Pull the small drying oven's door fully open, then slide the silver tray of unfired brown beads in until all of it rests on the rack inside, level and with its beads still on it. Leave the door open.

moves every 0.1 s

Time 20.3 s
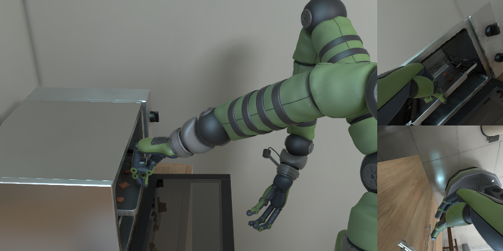C530 R546694467430519432528596499030t514519647i523563644m506563644e583563498 L476648444471595505592530473000t517459645i514449644m507465569e576557374

L500499499
hold
hold
Lt499480496i504522489m500499498
Lt500492499i502509497m500500499
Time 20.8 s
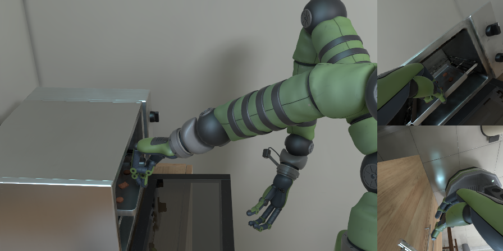C530 R546694467430519432528596499030t514519647i523563644m506563644e583563498 L476648444470595505592530473000t517459645i514449644m507465569e576557374

Lt500501500i500499500m500500499
Li500499500m500500499
Lt500502500i500499499m500500499
Li500499499
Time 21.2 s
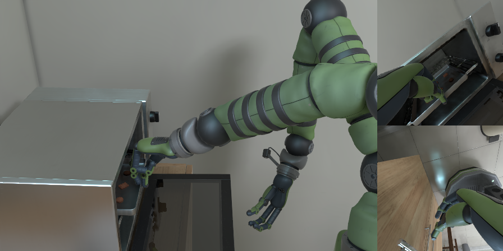C530 R546694467430519432528596499030t514519647i523563644m506563644e583563498 L476648444470595505591530473000t518461645i514446644m507466569e576557374

Lt499507501i500496499m500500501
Lt498518502i501490500m500502504
Lm500503505
Lt498511500i501497500m500502505
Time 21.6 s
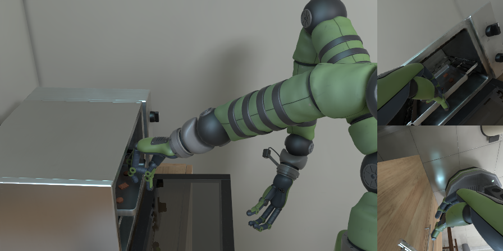C530 R546694467430519432528596499030t514519647i523563644m506563644e583563498 L476648444470595505591530473008t517476647i515436644m506469574e576557374

Lt498504500i500502500
Li500504500m500497506e491498495
L501500499t498501500e483496490
Le478494486
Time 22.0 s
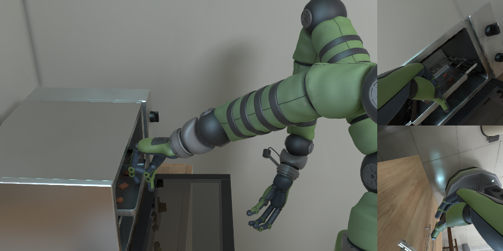C530 R546694467430519432527596499030t514519647i523563644m506563644e583563498 L476648444470595505591530473008t516477647i515440644m506468578e574556373

Lt499501499m500499503e476495484
L501498499m500499503e475496484
Le474498483
Lm500499503e473499483
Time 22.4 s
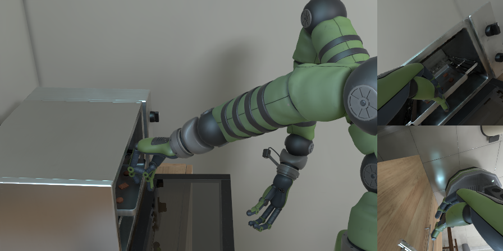C530 R546694467430519432527596499030t514519647i523563644m506563644e583563498 L476648444470595505591530473007t516476647i515440644m506467579e566554367

Lt499502499e472501483
Le472502483
Le472503483
Le471505483
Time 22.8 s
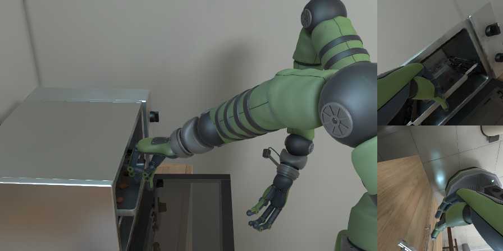C530 R546694467430519432528596499030t514519647i523563644m506563644e583563498 L476648444470595505591530473006t516475647i515440644m506467580e556555360

Le472507484
L501498499501498502500
L501497499502496506500e497504502
L503497499503493510500m500499502
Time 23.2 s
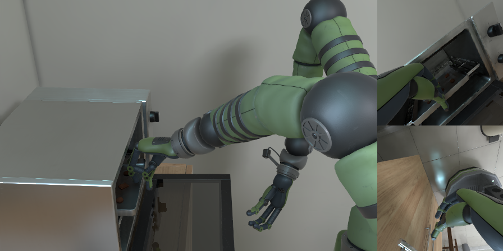C530 R546694467430519432528596499030t514519647i523563644m506563644e583563498 L475647444466594505591534476006t516475647i515440644m506467580e550556356

L503497499504491514500t499503498
L503497499505489516500
L502496500505489518500
L501496500505490518500
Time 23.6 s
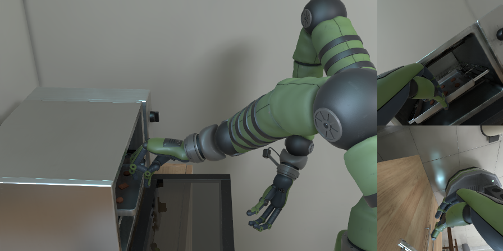C530 R546694467430519432528596499030t514519647i523563644m506563644e583563498 L475646445448585504585552490004t517472646i515440644m506466581e556558363

L498497499504491519500
L494498499503493520500
L489499499502496521500t498507498
L486500500502499521500
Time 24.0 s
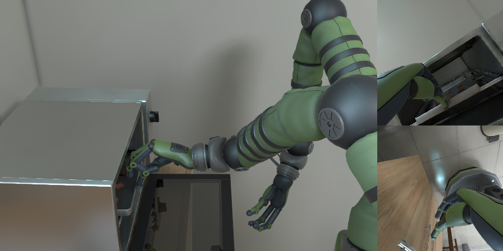C530 R546694467430519432528596499030t514519647i523563644m506563644e583563498 L471645444429570502570571498004t517472646i515440644m506466581e560563372

L483501499501500521500
L481501500501500518500t499507498
L479501500501500513500
L480500500501500508500
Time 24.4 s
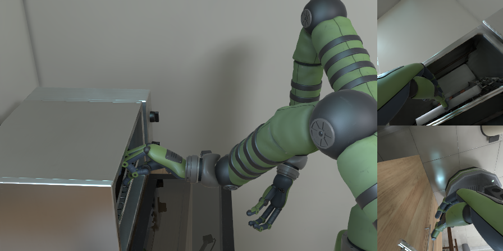C530 R546694467430519432528596499030t514519647i523563644m506563644e583563498 L463644445416555503555584498004t517472646i515440644m506466581e560572379

L484499499500500505500
L491499499500500503500
hold
L500499499
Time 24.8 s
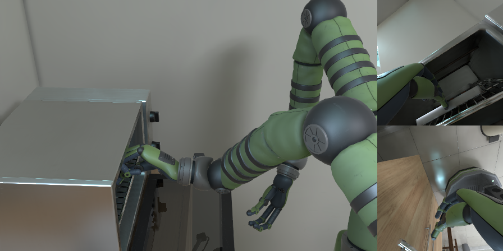C530 R546694467430519432528596499030t514519647i523563644m506563644e583563498 L460644445414552503552586498004t517472646i515440644m506466581e559575380

hold
hold
L510498499500500499500t498508499i500499500
L519497498500500497500t498512499i500494500
L532494497500500494500i500495500
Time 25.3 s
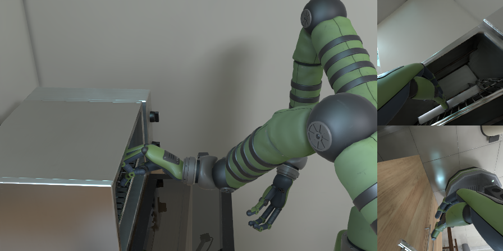C530 R546694467430519432528596499030t514519647i523563644m506563644e583563498 L464644445415553503553585498011t517477647i515436644m506466582e560573380

L539491496500500491500t499509498
L542489497499500487500
L540486497499500484500
L535485497499500481500
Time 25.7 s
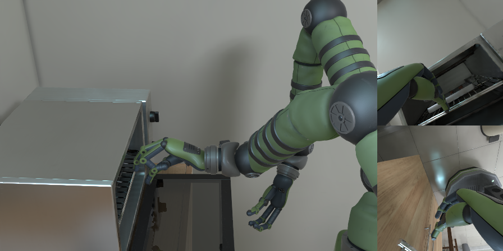C530 R546694467430519432527596499030t514519647i523563644m506563644e583563498 L478641444425566503566575498013t517478647i515434644m506466582e565563374

L531484497499500480500
L528484497499500480500
L526484498499500481500
L522487498499500484500
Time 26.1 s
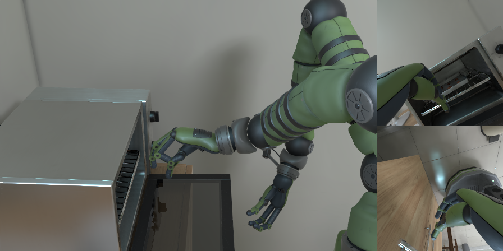C530 R546694467430519432527596499030t514519647i523563644m506563644e583563498 L489637444443582502582557497013t517478647i515434644m506466582e566553365

L517490499499500488500
L510494499499500493500
L505497499
hold
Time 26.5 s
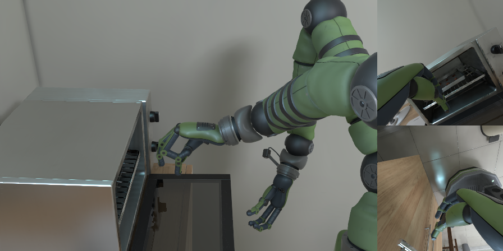C530 R546694467430519432528596499030t514519647i523563644m506563644e583563498 L493635444450587502587550497013t517478647i515434644m506466582e566550361

hold
hold
hold
hold
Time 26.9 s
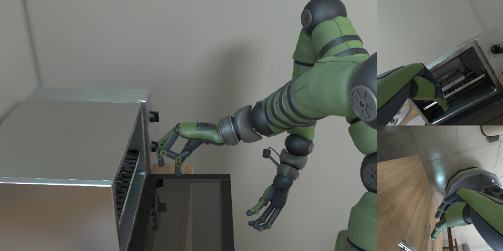C530 R546694467430519432528596499030t514519647i523563644m506563644e583563498 L493635444450587502587550497013t517478647i515434644m506466582e565550361

Lm500500501
hold
hold
hold
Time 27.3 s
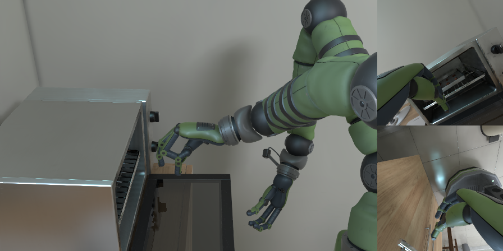C530 R546694467430519432528596499030t514519647i523563644m506563644e583563498 L493635444450587502587550497013t517478647i515434644m506467582e565550361

done
